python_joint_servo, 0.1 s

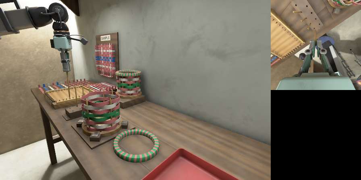R joints 21 103 53 53 0 -103 15, 565 -199 242, 1 0 -100, -59 -81 0, 4. Torso joints 649. Base. Camera 364 -893 327, 65 71 -28, 74 -67 0
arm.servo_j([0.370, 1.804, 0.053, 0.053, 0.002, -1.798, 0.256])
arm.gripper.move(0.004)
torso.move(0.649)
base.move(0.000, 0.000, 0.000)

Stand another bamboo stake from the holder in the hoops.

arm.servo_j([0.431, 1.885, 0.069, 0.069, 0.002, -1.882, 0.195])
arm.gripper.move(0.000)
